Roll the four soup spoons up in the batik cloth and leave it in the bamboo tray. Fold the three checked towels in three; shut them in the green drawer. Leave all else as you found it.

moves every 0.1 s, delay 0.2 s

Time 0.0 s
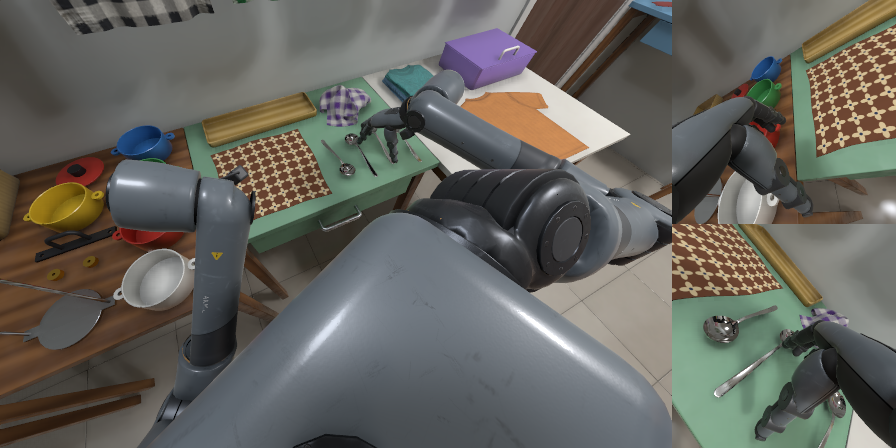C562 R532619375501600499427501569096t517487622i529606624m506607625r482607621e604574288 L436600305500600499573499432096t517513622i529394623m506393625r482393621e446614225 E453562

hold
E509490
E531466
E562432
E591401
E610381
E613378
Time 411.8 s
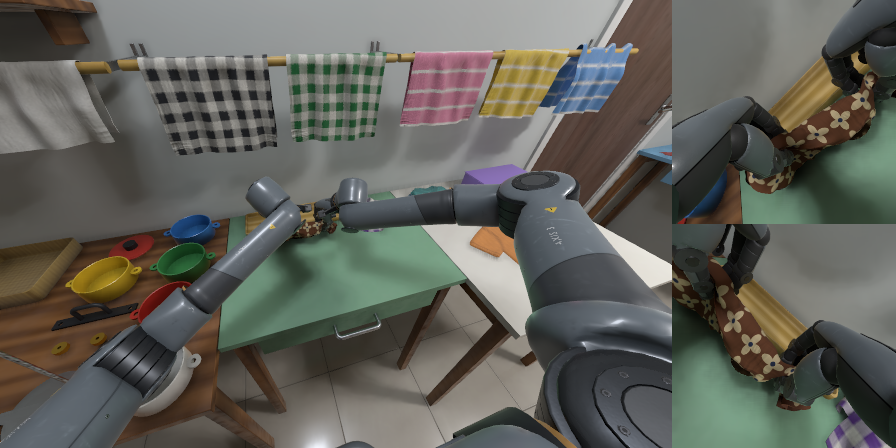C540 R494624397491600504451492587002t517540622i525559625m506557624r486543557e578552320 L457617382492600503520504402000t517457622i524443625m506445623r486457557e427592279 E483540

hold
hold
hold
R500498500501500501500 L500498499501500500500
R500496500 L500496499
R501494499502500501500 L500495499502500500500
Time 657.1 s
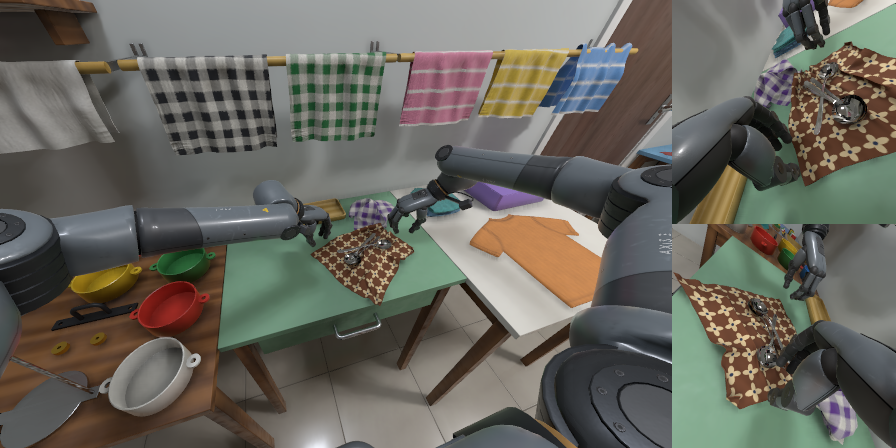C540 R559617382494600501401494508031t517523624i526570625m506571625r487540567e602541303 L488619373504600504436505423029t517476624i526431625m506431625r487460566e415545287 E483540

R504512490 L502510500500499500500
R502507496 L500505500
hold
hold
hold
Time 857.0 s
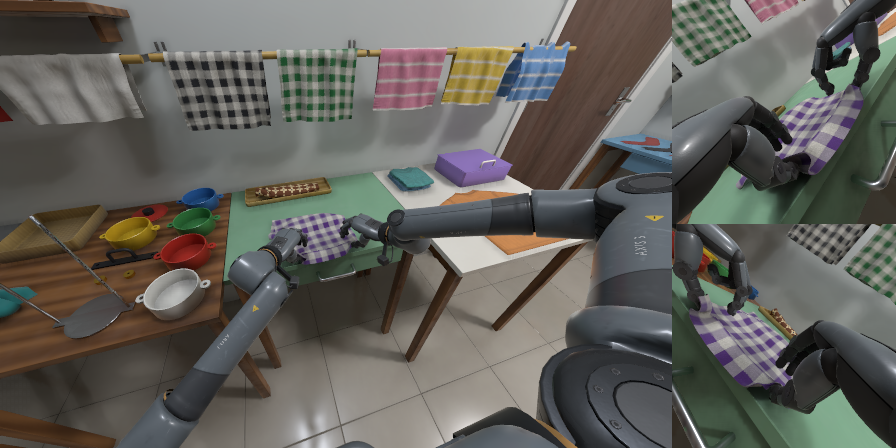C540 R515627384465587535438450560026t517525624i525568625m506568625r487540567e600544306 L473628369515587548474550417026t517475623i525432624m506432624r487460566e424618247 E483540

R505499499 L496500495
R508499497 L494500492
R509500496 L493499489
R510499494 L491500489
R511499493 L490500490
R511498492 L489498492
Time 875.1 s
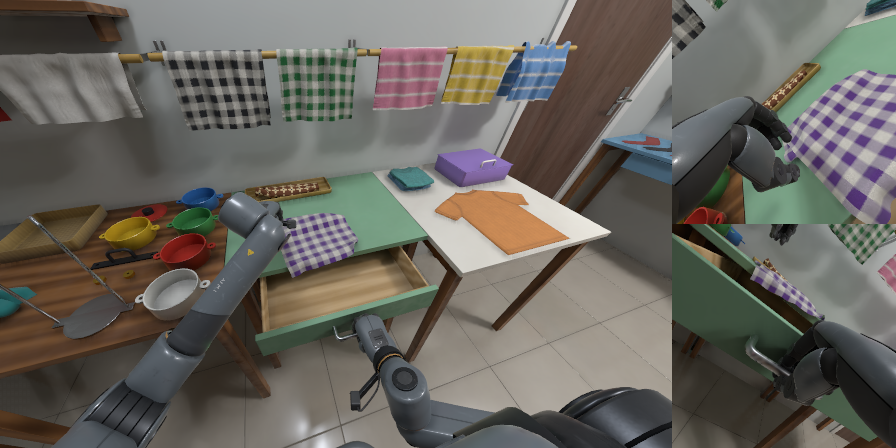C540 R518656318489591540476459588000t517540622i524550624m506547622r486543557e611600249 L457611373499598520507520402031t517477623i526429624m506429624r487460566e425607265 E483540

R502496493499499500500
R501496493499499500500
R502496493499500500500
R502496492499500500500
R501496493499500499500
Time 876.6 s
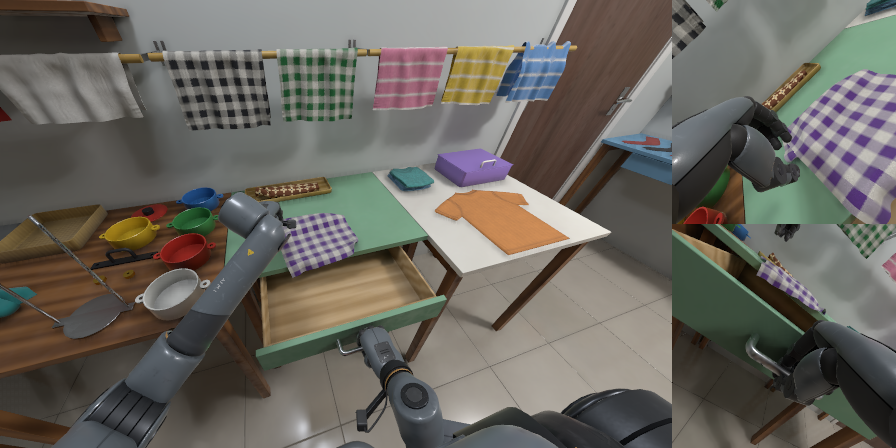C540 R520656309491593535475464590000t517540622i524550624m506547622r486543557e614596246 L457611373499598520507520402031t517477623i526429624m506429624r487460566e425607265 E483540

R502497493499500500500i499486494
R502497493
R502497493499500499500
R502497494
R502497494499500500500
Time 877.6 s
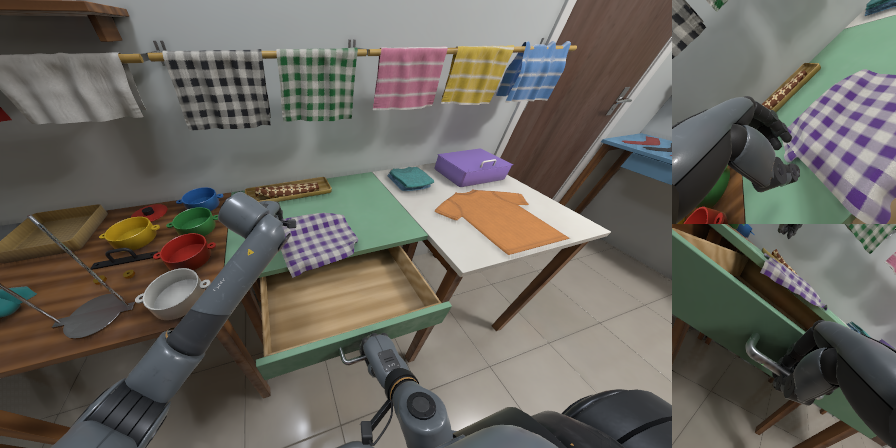C540 R522657305491595531474468591000t517540622i524551624m506547622r486543557e615593244 L457611373499598521507521402031t517477623i526429624m506429624r487460566e425607265 E483540

R500497498t502516494i499490496m500495497
Rt500504499i500498499m500499499
R501498497t500499500i500501500m500501500
R501498496i500501500m500501500
Rt500498500i500501500m500501500
Ri500501499m500502499
Rt500492500i501511501m500510500r500499502
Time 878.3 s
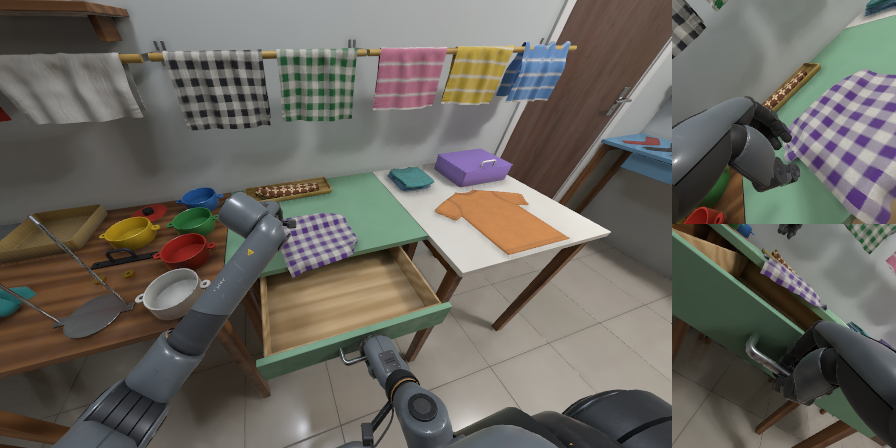C540 R522656304491595531474467591000t517539623i524554625m506549623r486543557e615593243 L457611373499598521507521402031t517477623i526429624m506429624r487460566e425607265 E483540

Rt500488500i501515499m500517500r500498506
Rt500491500m500519500r500498507
R500499501i500504499m500516500r500499506
Rt500499501r500500504
Ri500498501m500506501
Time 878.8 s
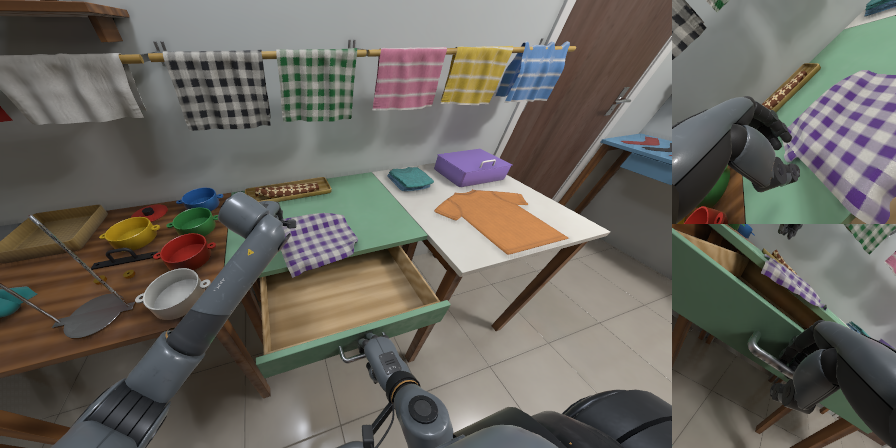C540 R522656303491595531474468591021t517528623i525567624m506565623r487541562e615593244 L457611373499598521507521402031t517477623i526429624m506429624r487460566e425607266 E483540

R500498500m500503501
R500496500i500497500m500502501
R501493498m500500501
R501489497i500496499m500499501
R501489496m500497501r500499501
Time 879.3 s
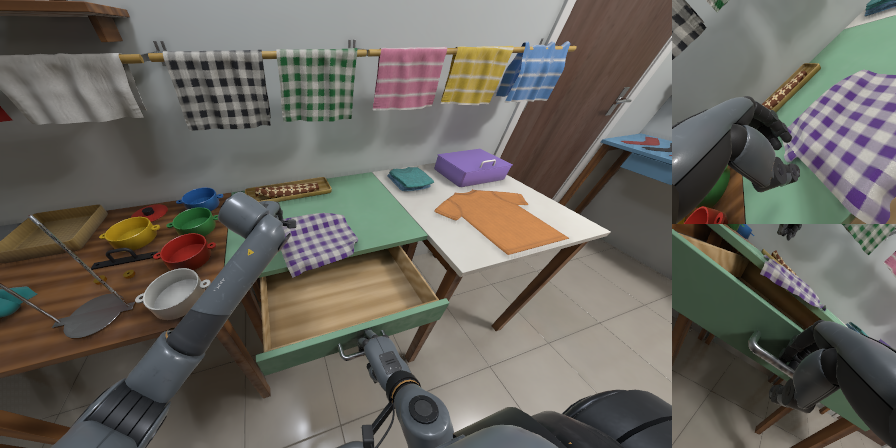C540 R522655303491595531474467591027t517527624i525569625m506572624r487541566e616592243 L457611373499598521507521402031t517477623i526429624m506429624r487460566e425607265 E483540

R501492496i500495499m500495500
R501496497i500496499
hold
Ri500501500m500499500
hold
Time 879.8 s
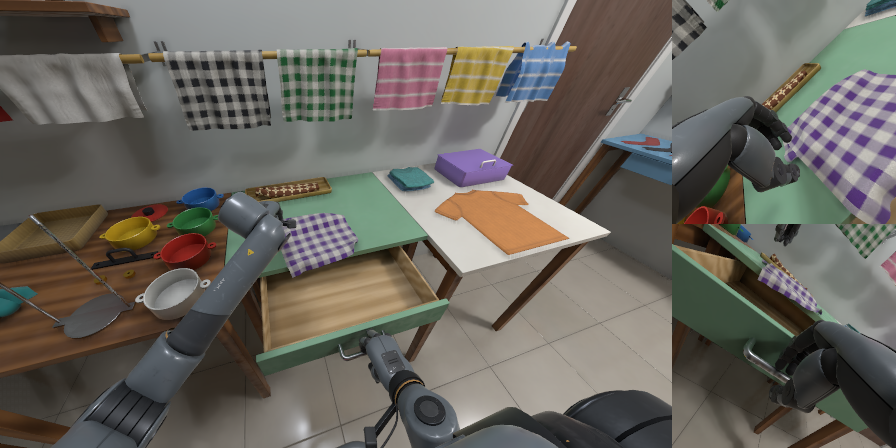C540 R522651302491595531474468591023t517527624i525565624m506568625r487540567e617590243 L457611373499598521507521402031t517477623i526429624m506429624r487460566e425607266 E483540

Ri500502501
R500498500 L500498500
R500493500i500501500m500499499e501491504 L500493500e500492500
R501485500e501483504 L500485500e500484500
R500478500e501479501 L500478500e500479501
R500474500e501478500 L500474499e500478502
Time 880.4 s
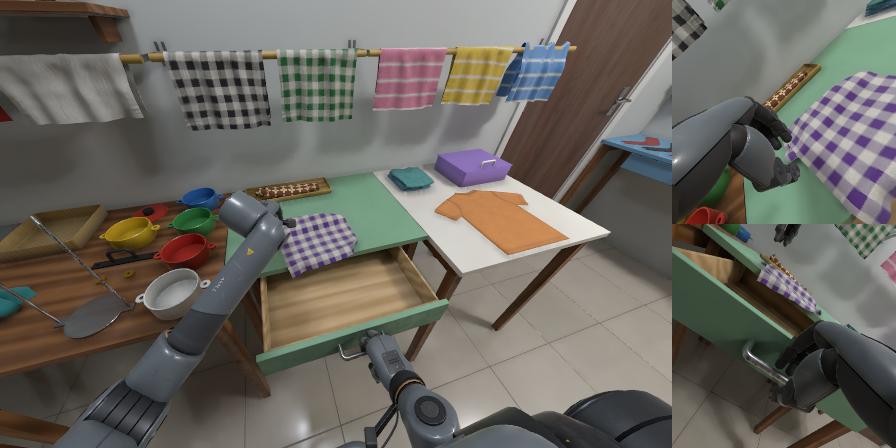C540 R522651302491595531474468591023t517527624i525566625m506567625r487540567e617590243 L457611373499598521507521402031t517477623i526429624m506429624r487460566e425606265 E483540

R500476500m500500501e501478500 L500476500e500478501
R500479500e500479500 L500479500e500479500
R499479500e500480500 L500479500e500479500
R499479500e500480500 L500479500e500479500
R500480500e500480499 L499481500e500480500
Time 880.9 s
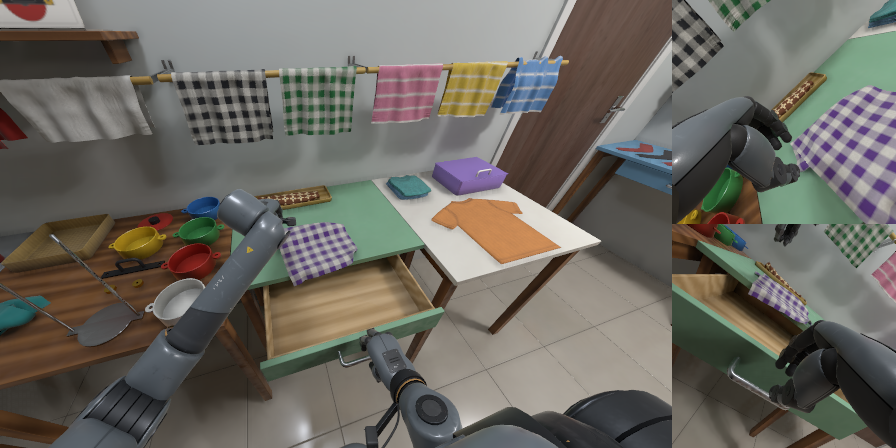C540 R523649302491595531474468591023t517527624i525567625m506566625r487540567e618589244 L457609373499598521507521402031t517477623i526429624m506429624r487460566e425606266 E483540

R500485500e499481499 L500485500e500482498
R500493500e499488500 Le500488498
hold
R500500500 L499500500
hold
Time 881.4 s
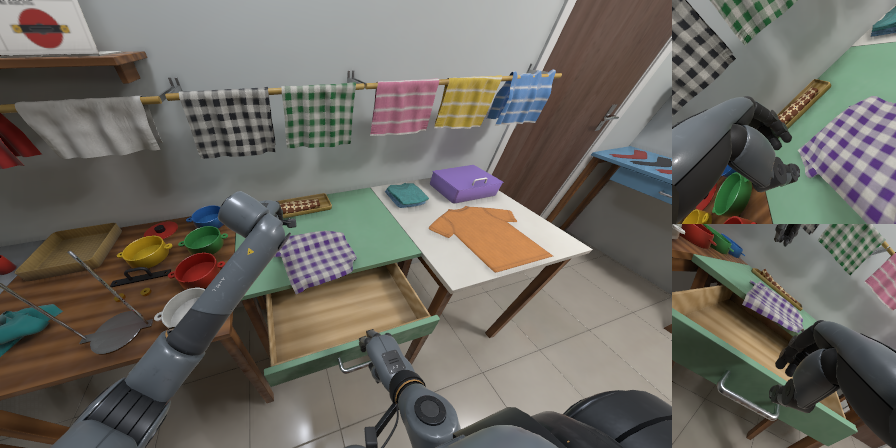C540 R522651302491595531474468591023t517527624i525567625m506566625r487540567e617590244 L457611373499598521507521402031t517477623i526429624m506429624r487460566e425607266 E483540

hold
R501495507499499499500t500499500m500501500 L500501499
R502491517497498499500t500498500i500502500m500502500 L500503500499499500500
R502488528495498499500 L499505501498498500500
R503485535494497498500t500498500i500502500m500502500 L499506501498498500500
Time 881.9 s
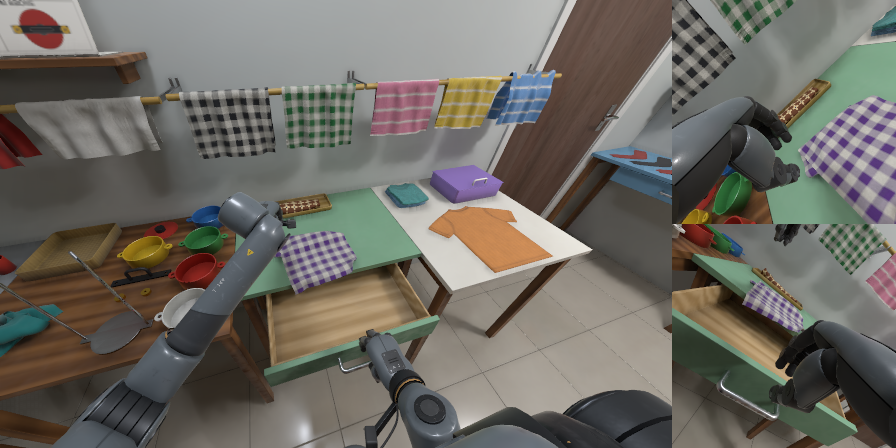C540 R523650303492595531474468591023t517527624i525567625m506566625r487540567e617589245 L457611373499598521507521402031t517477623i526429624m506429624r487460566e425607266 E483540

R502484538494496498500t500498500i500502500m500502500e503487534 L498507500498498500500
R501485539495497498500e501487535 L498508500498497500500t500501500
R500487539496498499500e499489532 L498508501498497500500
R500488540497499499500i500501500m500501500 L499508501498498500500
R500489540497499499500 L498509500498498500500
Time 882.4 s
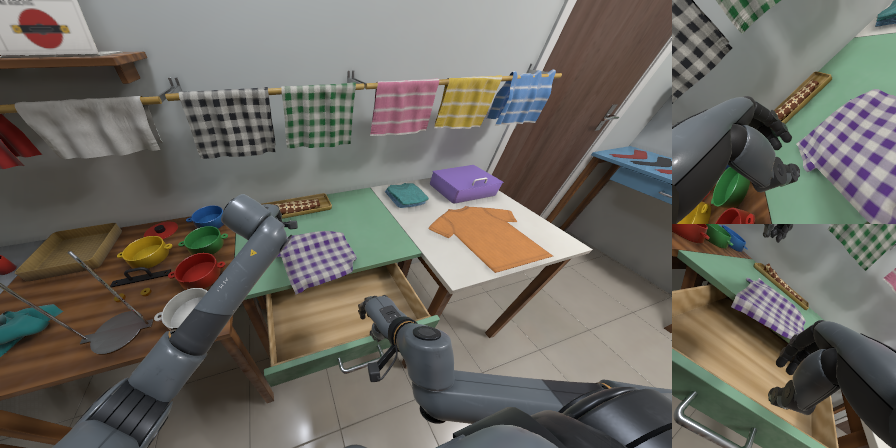C540 R524643322493598520469479592029t516524624i526570625m506570625r487540567e619584260 L456615373498599517512517402031t517477623i526429624m506429624r487460566e426607266 E483540

R500489540497499499500 L498509500498498500500
R499489540498499499500 L498509500498498500500e499499500
R499491540498499499500t500499500 L499509501498497500500e496497501
R499492541498499499500 L498509501
R498492541498499499500 L498510501498498499500i500499500m500499500
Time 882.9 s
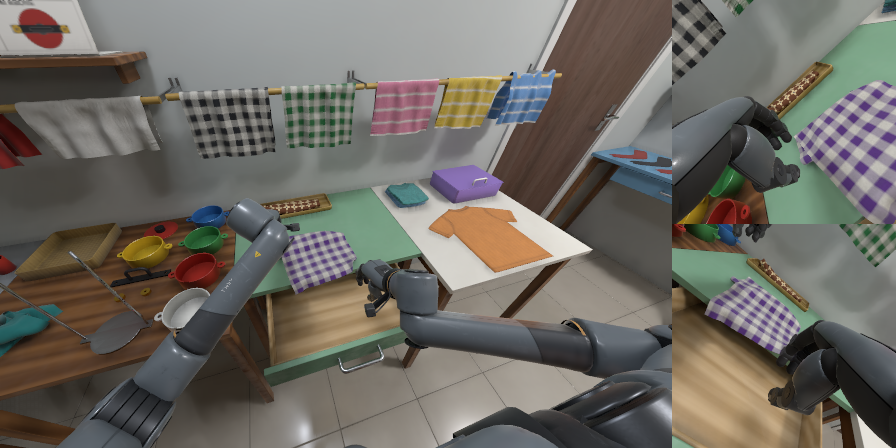C540 R524637344495599514467485593031t516523624i526571625m506571625r487540567e616580275 L455620373498599513515513402032t517477623i526429624m506429624r487460566e426607266 E483540

R497493541498499499500 L498511501498497499500
R496495542498499499500i500501500m500501500 L498510501498497500500
R495498542497499499500 L499511501498498500500e499498501
R495499542498499499500 L498512501498497500500e496497502
R494501542498500499500 L497513502498497499500e496496503
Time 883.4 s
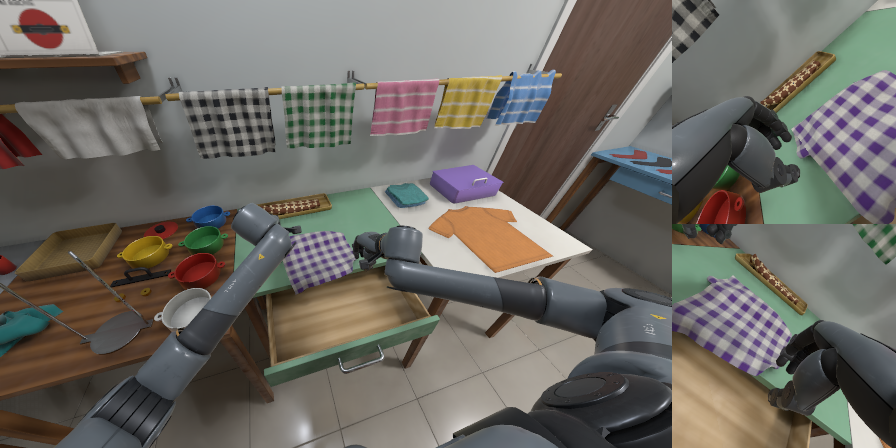C540 R524633367496599510465490593032t516523624i526571625m506571625r487540567e609580288 L454625373498600510521510403033t517477623i526428625m506429624r487460566e427607266 E483540

R494503541498500499500 L498513502497497499500e498496503
R494504538498500499500 L498511502498496499500e501497503
R494505533499500499500 L498511502498497500500
R496504525499500499500 L499509501498498500500
R497503516 L500505500
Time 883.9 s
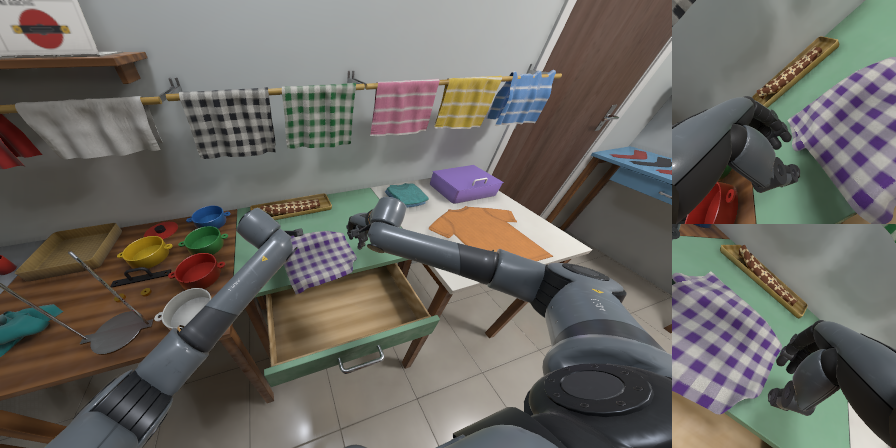C540 R521634389498600504464496593032t516523624i526572625m506571625r487540567e596582302 L453632374499600505527505404033t517477623i526428625m506428624r487460566e425605267 E483540

R499502508 L500502500
hold
hold
hold
R497502501 L502503502500498499500
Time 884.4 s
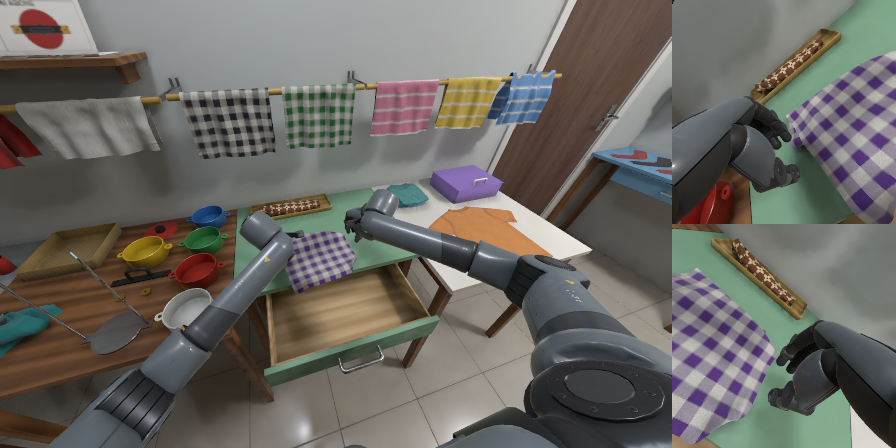C540 R520635397499600503464497593032t516523624i526572625m506571625r487540567e590583306 L453635375499600503528503404033t517477623i526428625m506428624r487460566e426605268 E483540

R494505504499499500500 L505506504499497499500e501495506
R491509506 L507510506499496500500e499491509
R490512508499499499500 L507514508499495500500e501489511
R490515507498498499500 L508516507498495499500e503490511
R490516506 L508516506498496499500e504490510
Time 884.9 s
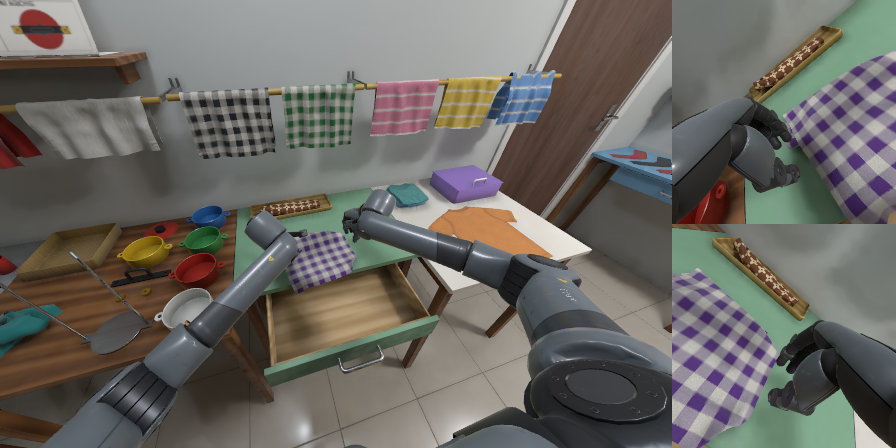C540 R517637399499600502464498593032t516523624i526572625m506571625r487540567e587584308 L455638376499600502532502405033t517477623i526428625m506428624r487460566e427603270 E483540

R493517505499499500500 L506517506499497500500e506494507
R494517505 L505517505500498500500
R496513503 L504513503
R498508501 L502507502
L500503500
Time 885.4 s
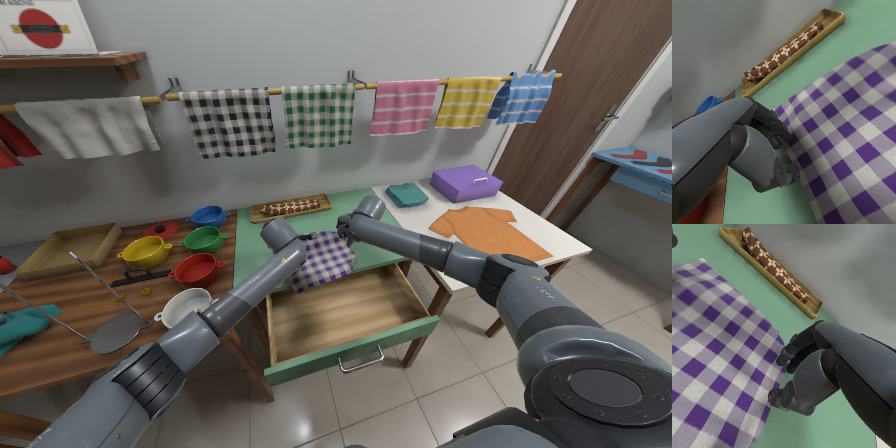C540 R513646402500600499461501592032t516523624i526572625m506571625r487540567e579587310 L458647379500600499539499408033t517477623i526428625m506428624r487460566e430599275 E483540

hold
R499500500
hold
hold
R500501500 L500501500
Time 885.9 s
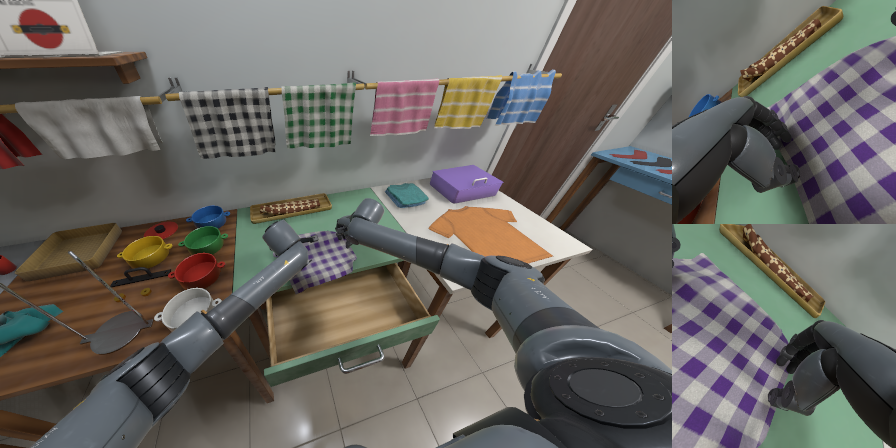C540 R512648403500600500461500592032t516523624i526572625m506571625r487540567e578588311 L459649380500600500539500408033t517477623i526428625m506428624r487460566e431599275 E483540

R500502500 L500502500
R500504500501500500500 L500504500501500500500
R500505500 L500506500
R500505500501500500500 L500506499501500501500
R500505500 L500505499
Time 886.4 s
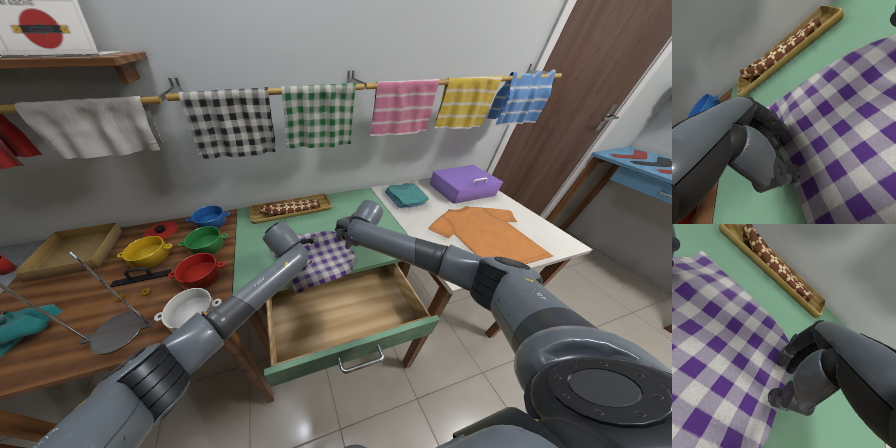C540 R512650403500600500461500592032t516523624i526572625m506571625r487540567e578589310 L459650380500600500539500408033t517477623i526428625m506428624r487460566e431599275 E483540

R501504500 L500504500
R501503500 L500503500
hold
R500500500
hold
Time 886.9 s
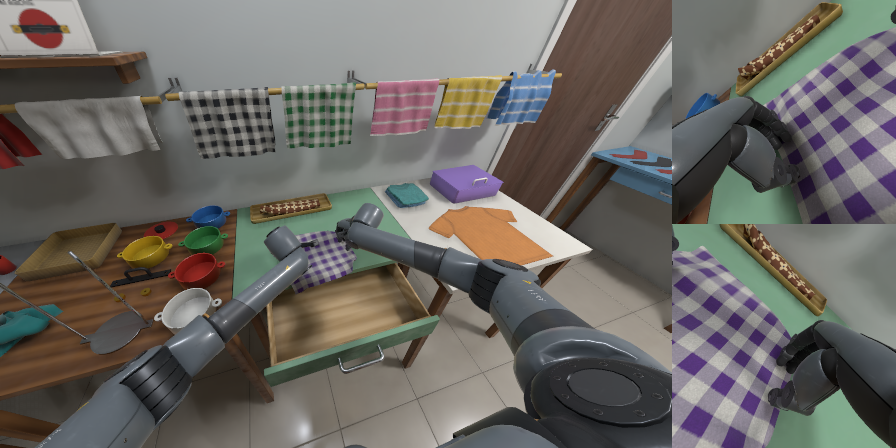C540 R512652403500600501461499592032t516523624i526572625m506571625r487540567e577590310 L459653380499600501539501408033t517477623i526428625m506428624r487460566e432600274 E483540

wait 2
R500501500 L500501500
R500503500 L500503500
R500504500 L500503500
R500504500 L500503500
R500504500 L500503500
R500505500t501500500 L500504500
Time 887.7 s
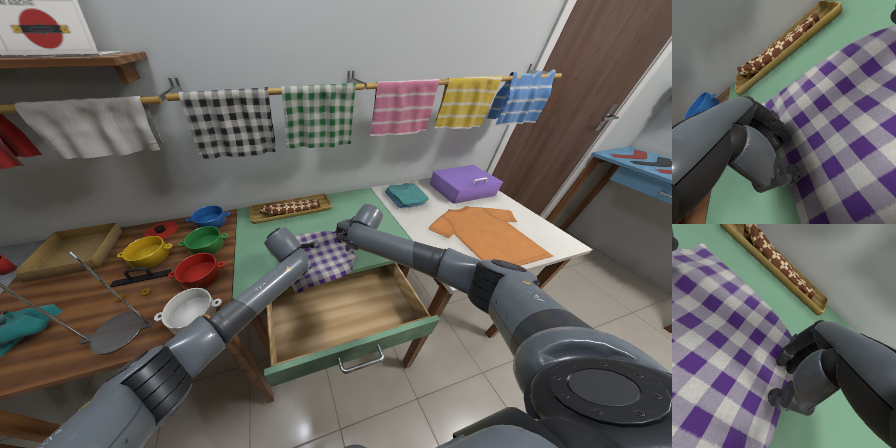C540 R512653403500600501461499592032t516523624i526572625m506571625r487540567e577590310 L459654380499600501539501408033t517477623i526428625m506428624r487460566e432600274 E483540

Li500501500
Rm500500499
Lm500501500
hold
Rt501502500i500498500m500498500 Lt501499500i500502500m500502500
R500505499t501506499i500497500r500500499 L500505500t501493499i500503499m500503499r500500499
Rt501514497i499494499m500495499r500500497 Lt502485497i499507499m500506498r500500497
R500505500t502518496i499492498m500493498 Lt502481495i499509498m500508497
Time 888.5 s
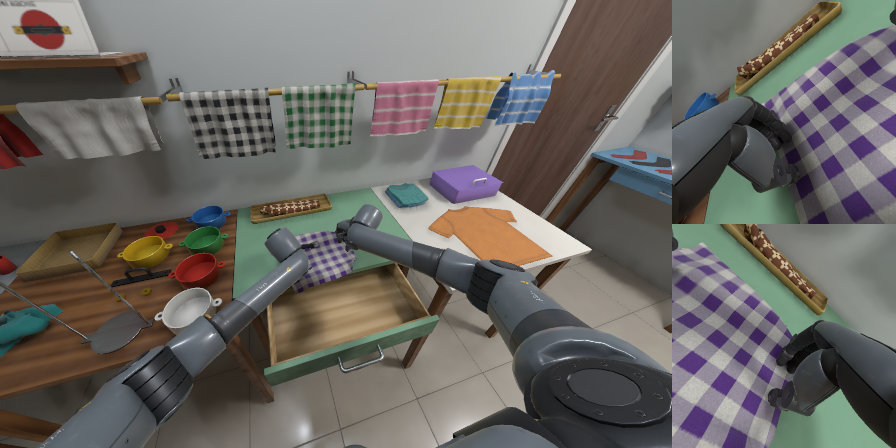C540 R512653404500600501461499592032t516523624i526571625m506571624r487540567e576590311 L459654380499600501539502408031t516477623i526429624m506429624r487460566e432600275 E483540

Rt502516496i499492498m500492498r500500497 Lt502483495i499509498m500508498r500500497
R500504500i500494499r500500497 L499504499t501490497i499507499m500506499r500500497
R501504499t500502500r500500497 Lt498515505i500494503m500495503r500500503
R500500500t499498501r500500497 L500500500500500500500i501491503
Rt499499501m500499500r500500497 Li501489503r500500504
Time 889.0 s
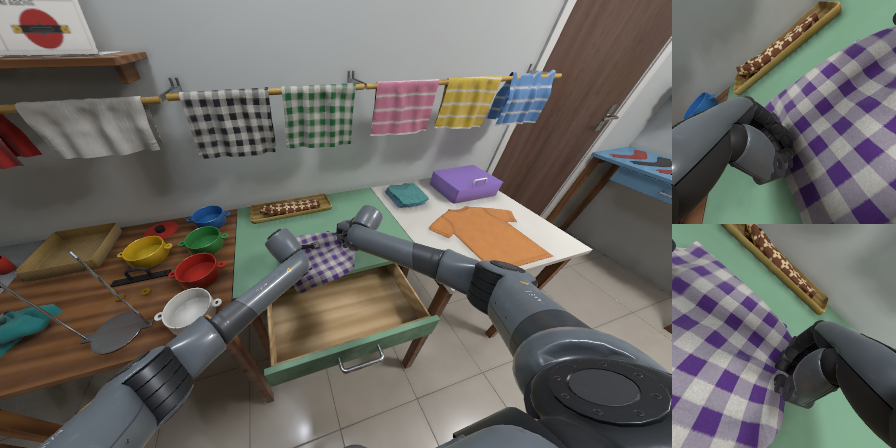C540 R512653403500600501461499592002t519543619i525561623m506561622r487540563e577591310 L459654380499600502539502408000t519455618i525440622m506440621r487460562e432601274 E483540

Ri500498500m500498500 Li501492502m500497501
Rt500501500r500501498 Lt500505501i501493501m500497501
Rt500502500 Lt500505501m500497501
Rt500501500r500501499 Lt500501501i500499501m500499501
R500501501t501508497i500495499m500495499r500502499 Lt500496500i500505500m500504500
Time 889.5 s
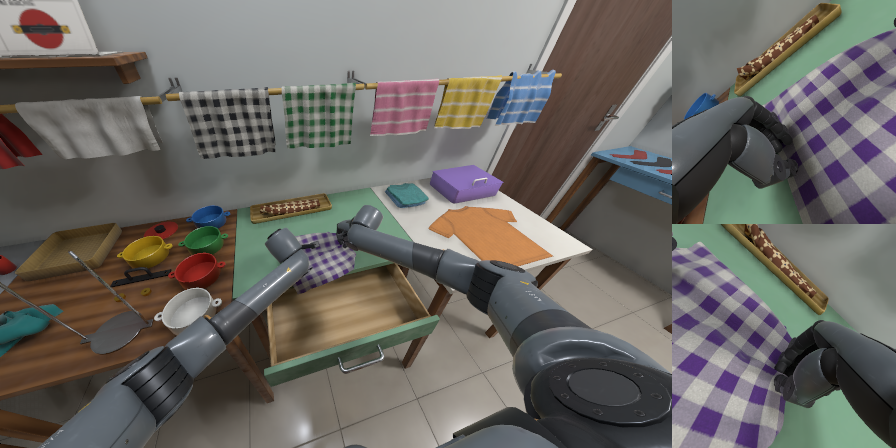C540 R512653403500600501461499592001t518542620i525558623m506559622r487540559e577591310 L459654380499600502538502408022t517471623i525432625m506433624r487460567e432601274 E483540

R500502501t502514494i499492498m500492498 Lt500495500i499507500m500505500
R500503500t502514494r500501499 Lt500494500i499508499m500505500
R500504500t502515493i499492497m500493497 Lt500495500i499508499m500505500
Rt502516493i499491497m500493497 L500504500t500495500i499507500m500505500
Lt500495500i499506500m500505500
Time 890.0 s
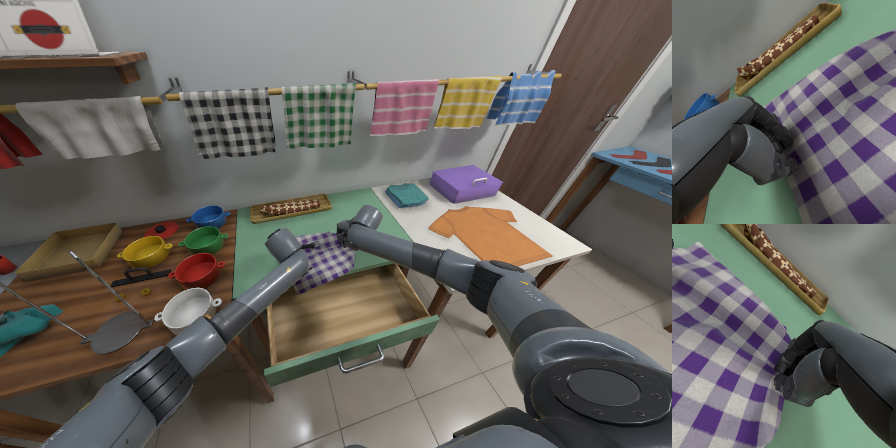C540 R512653404500600501461499592000t518542620i524557623m506557622r486543557e576591310 L459654380499600502538502408014t517467624i525437625m506438625r487460567e432601274 E483540

R500505500 Lt500495500i499506500m500505500
Rt502517493m500492497 L499504500t500494500i499507500m500505500
Lt500493499i499508499m500505500
R500504500i499490497 L499504500t501492499i500502499m500505500
Lt501496499i500501499m500506500
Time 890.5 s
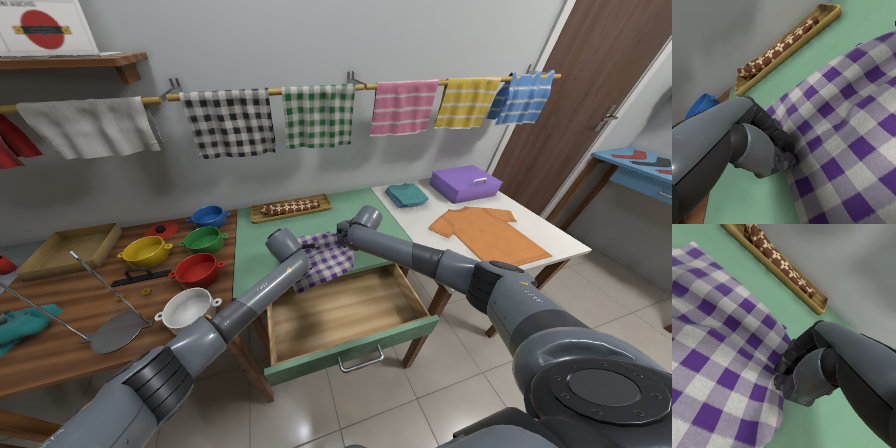C540 R512653404500600502461498592000t518542621i524557623m506556623r486543557e576591310 L459654381499600502538503408001t516462625i524445626m506445625r487460567e432601275 E483540

Rm500492496 Lt501488497i499507498m500504498
Rt502518492i499489496m500492496 Lt503477492i499512496m500509495r500500497
Lt504468487i499516493m500513492
Lt505467486i499516493r500500497
Lr500500497
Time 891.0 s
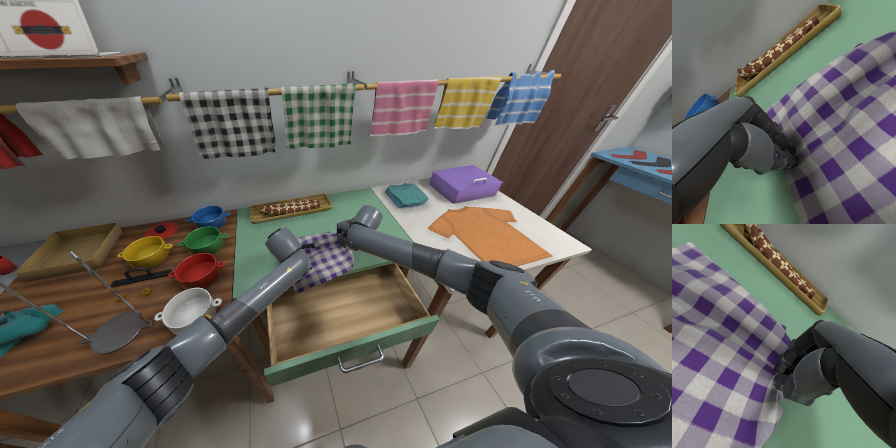C540 R512653404499600502461498592000t518542621i524557624m506555622r486543557e576591310 L459654381499600502538503408000t516462625i524450625m506448625r487460566e432600275 E483540

L499503500r500500497
Rm500493497 Lr500500497
Lr500500497
hold
Lr500499498
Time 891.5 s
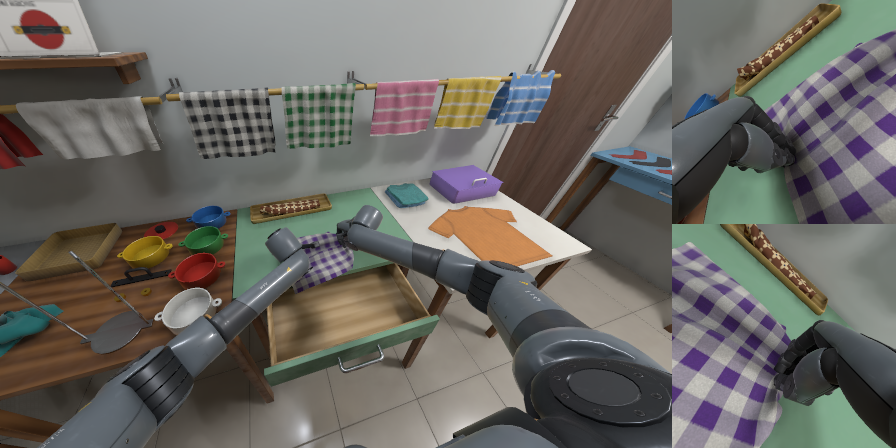C540 R512653404499600502461498592000t518542621i524557624m506554622r486543557e576591310 L459654381499600502538502408000t516459624i524451624m506448625r487460561e432601275 E483540

Lr500499498
hold
Lr500499499
hold
Lr500499499
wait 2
L499501500498500500500
L499499500498500499500
L499496501498500499500
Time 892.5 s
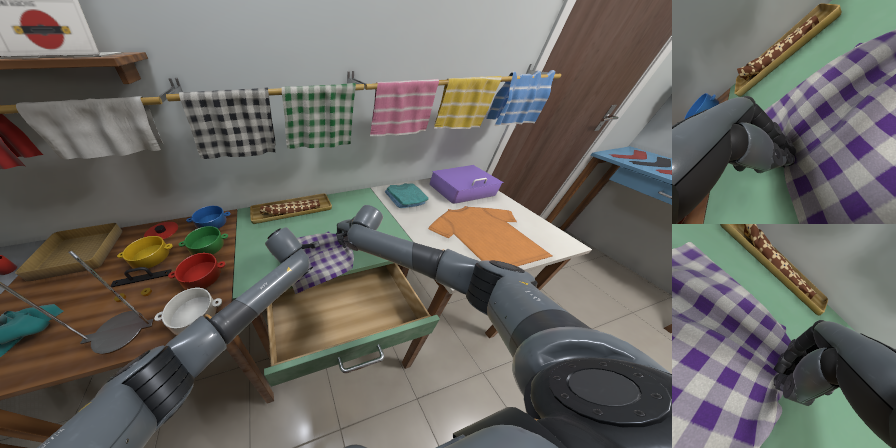C540 R512653404500600502461498592000t518542621i524557624m506554622r486543557e576591310 L459654381499600502538502408000t516459624i524451624m506448625r486457556e432600275 E483540

L499494501498500499500
L500495501
L500498500499500500500
L500500501
hold
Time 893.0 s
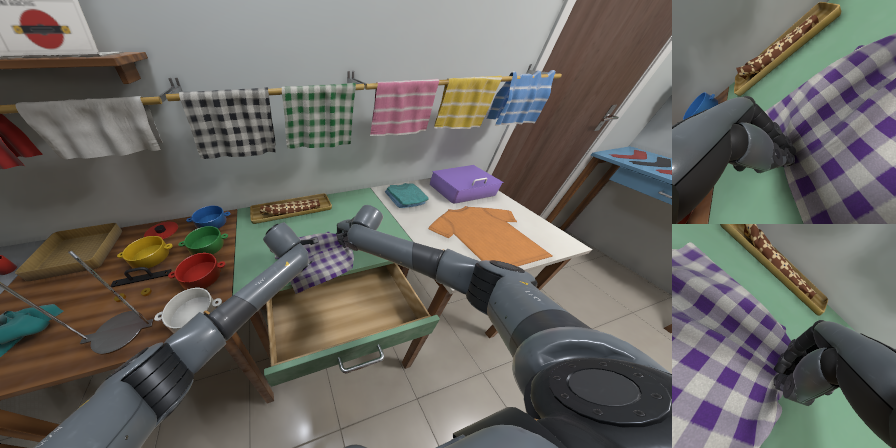C540 R512653404500600502461498592000t518542621i524557624m506554622r486543557e576591310 L459651380501600499538499408000t516459624i524451624m506448625r486457556e432599275 E483540

hold
hold
hold
L499501501
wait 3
L500500500t504471487i499514494
L500499498499500500500t503478491i499509496m500510495r500501503
Lt502495497i500498499m500500498r500502507
L500501499t501510499i501487501m500489499r500501507
